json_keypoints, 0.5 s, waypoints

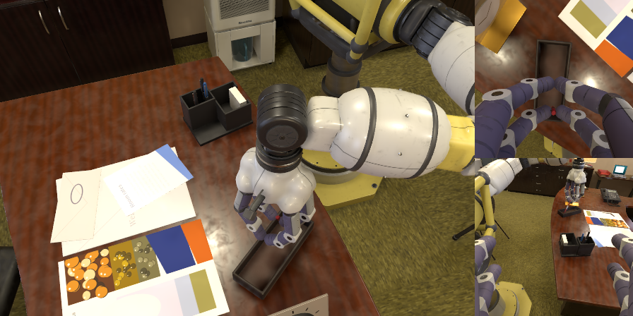R 395 -216 340, 19 89 -41, 98 -17 9, 202, tips 29 -117 235, 29 116 235, -29 116 235, -29 -116 235. L 715 533 139, 6 4 -100, 43 -90 -1, 0, tips 29 12 234, 29 -11 234, -29 -16 235, -29 16 235. Camera 996 908 1025, -29 -52 -80, -84 53 -5
{"right": {"points": [372.4, -322.7, 389.0, 286.6, -197.0, 329.7, 504.2, -234.4, 350.1], "thumb": [29.5, -116.6, 234.6], "index": [29.5, 116.4, 234.7], "middle": [-29.5, 116.4, 234.7], "ring": [-29.5, -116.4, 234.7]}, "left": {"points": [707.9, 528.6, 258.3, 719.7, 523.9, 138.6, 711.1, 542.0, 138.7], "thumb": [29.5, 11.6, 234.2], "index": [29.5, -11.3, 234.2], "middle": [-29.5, -15.8, 235.3], "ring": [-29.5, 15.7, 235.5]}}

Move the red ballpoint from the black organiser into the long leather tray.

{"right": {"points": [372.5, -322.8, 388.4, 286.7, -197.1, 329.0, 504.2, -234.5, 349.4], "index": [29.5, 116.3, 234.7]}, "left": {"points": [745.6, 556.5, 226.6, 771.4, 549.8, 109.1, 763.4, 568.6, 108.1], "thumb": [29.5, 9.4, 234.6], "index": [29.5, -9.0, 233.2], "middle": [-29.5, -9.3, 233.0], "ring": [-29.5, 9.8, 233.4]}}
